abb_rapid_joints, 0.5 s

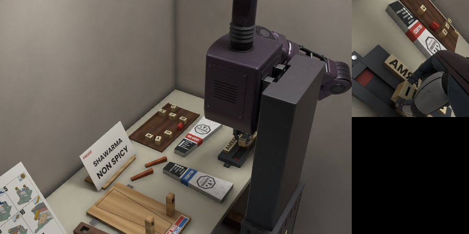R joints -64 34 10 122 16 -29 19, 131 -296 68, -13 0 -99, 99 1 -13, 14, tips 13 21 104, 12 56 105, 5 38 53, -9 35 47, -18 35 43. Torso joints 842. Base. Camera -364 965 1151, 43 -68 -59, -85 -53 -1
MoveAbsJ [-64.1,34.0,9.6,121.6,16.5,-29.5,19.4], vmax, fine, tool0;
g_MoveTo 13.7;
Set_thumb [12.7,20.8,104.2];
Set_index [12.4,56.1,105.2];
Set_middle [5.4,38.1,52.9];
Set_ring [-8.7,35.3,47.4];
Set_little [-18.2,34.5,43.0];
Set_torso [842.0];
Set_base [0.0,0.0,0.0];

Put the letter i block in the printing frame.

MoveAbsJ [-64.2,32.8,9.6,120.7,15.8,-29.0,19.3], vmax, fine, tool0;
g_MoveTo 0.2;
Set_thumb [13.8,35.0,100.5];
Set_index [14.3,42.9,101.3];
Set_middle [5.4,38.2,52.9];
Set_ring [-8.9,35.5,47.2];
Set_little [-17.8,34.6,43.0];
Set_base [0.0,0.1,0.0];
